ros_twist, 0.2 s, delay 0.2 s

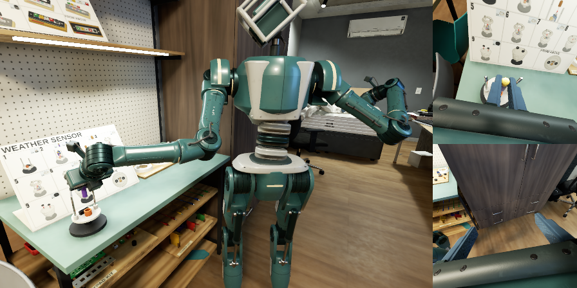R 265 -489 342, 70 48 -53, 66 -72 22, 110. L -229 654 161, 51 57 -65, 75 -66 1, 13. Base. Camera -868 270 504, 95 -5 -31, -5 -100 1

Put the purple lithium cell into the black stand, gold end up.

right_twist: {linear: {x: 0.000, y: 0.000, z: 0.000}, angular: {x: 0.00, y: 0.00, z: 0.00}}
right_gripper: {position: 0.110}
left_twist: {linear: {x: 0.000, y: 0.001, z: -0.056}, angular: {x: 0.00, y: 0.00, z: 0.00}}
left_gripper: {position: 0.000}
cmd_vel: {linear: {x: 0.000, y: 0.000}, angular: {z: 0.00}}
